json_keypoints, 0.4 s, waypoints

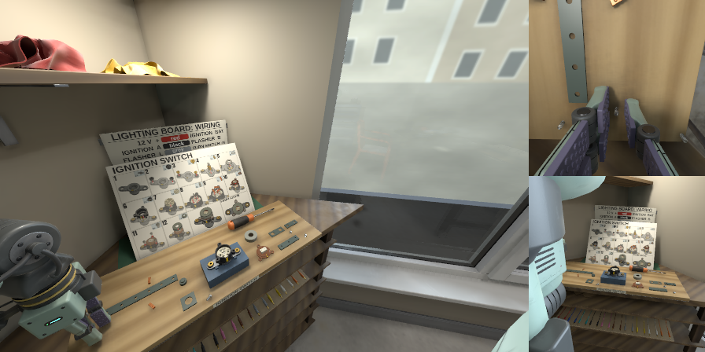R 551 175 45, 2 0 -100, -99 -10 -2, 15. Base. Camera 236 -44 484, 77 -43 -47, -48 -87 0
{"arm": {"points": [549.2, 174.6, 164.5, 568.6, 176.6, 44.8, 533.8, 173.0, 44.2]}, "base": [0.0, 0.0, 0.000]}

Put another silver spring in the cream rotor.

{"arm": {"points": [549.0, 174.6, 161.8, 568.5, 176.7, 42.1, 533.7, 173.0, 41.5]}, "base": [-0.1, 0.1, 0.000]}
